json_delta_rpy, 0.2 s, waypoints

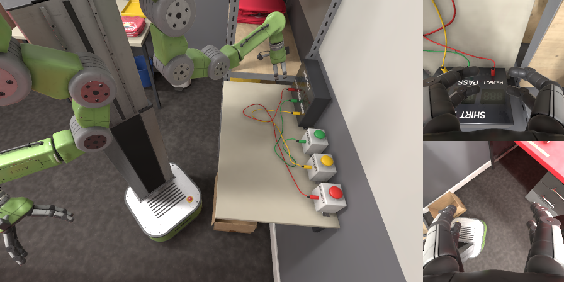R 192 -391 89, 59 14 -79, 15 -99 -7, 126, tips 18 -74 147, 18 74 147, -18 74 147, -18 -74 147. L 180 716 131, 25 26 -93, -71 71 1, 45, tips 19 31 131, 18 -31 131, -18 -31 130, -18 31 130. Base. Camera 602 -109 776, -42 39 -82, 65 76 2

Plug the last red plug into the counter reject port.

{"right": {"position": {"x": 0.6, "y": 1.1, "z": 0.2}}, "left": {"position": {"x": 0.3, "y": 1.1, "z": 0.0}, "rotation": {"roll": -0.3, "pitch": 0.0, "yaw": -0.1}, "thumb": {"thumb_x": 0.0, "thumb_y": -0.2, "thumb_z": -0.1}, "index": {"index_x": 0.0, "index_y": -0.4, "index_z": 0.3}, "middle": {"middle_x": 0.0, "middle_y": 0.1, "middle_z": 0.0}, "ring": {"ring_x": 0.0, "ring_y": 0.1, "ring_z": -0.1}}, "base": {"forward": 0.1, "left": 0.1, "turn_left": 0.0}}
